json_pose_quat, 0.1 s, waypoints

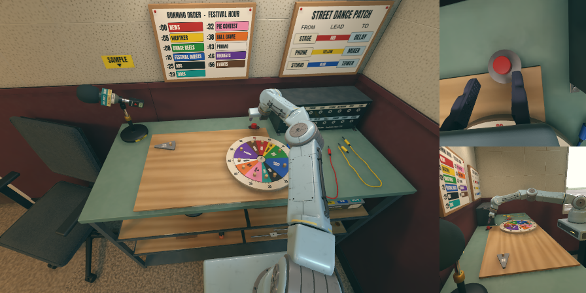R 844 -127 83, 43 2 -90, 4 -100 0, 46. Camera 21 177 702, 71 -7 -71, -9 -100 0
{"arm": {"position": [0.844, -0.127, 0.083], "rotation": [0.005, -0.975, -0.018, -0.221], "gripper": 0.046}}

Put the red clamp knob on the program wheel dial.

{"arm": {"position": [0.852, -0.130, 0.069], "rotation": [-0.007, -0.975, 0.018, -0.221]}}
